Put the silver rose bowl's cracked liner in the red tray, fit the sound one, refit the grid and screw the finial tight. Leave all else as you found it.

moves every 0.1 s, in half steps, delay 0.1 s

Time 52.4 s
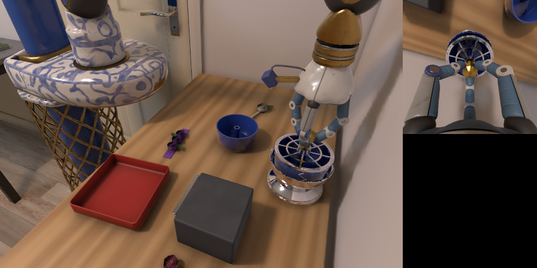C537 R550573346500600500544500590021t500481646i517509645m484509645e483486385

R501496503501396498500e492500490
R501498503501396498500
R502496501500394500500
R502496501501402498500
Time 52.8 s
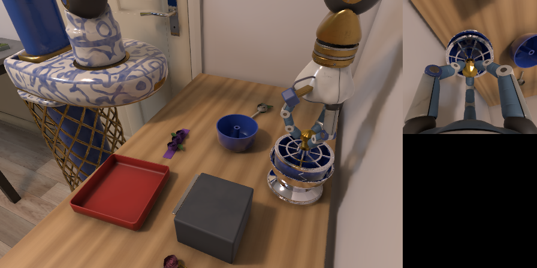C537 R550572346500600500470500596021t500481646i517509645m484510645e481486382

R499496502501438498500
R499494502
R500494500500496500500t500517492i481488489m520487488
R502496501t500513494i485490492m515490492
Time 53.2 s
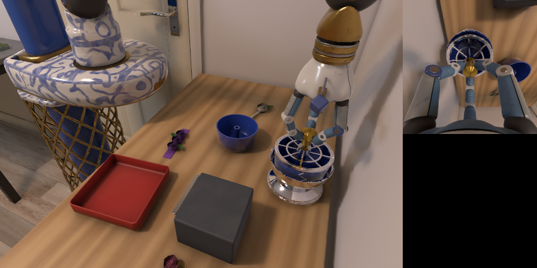C537 R550572346500600500445500584022t500481646i517509645m484510645e480486381

hold
Rm516490491
R500496500
R500484500
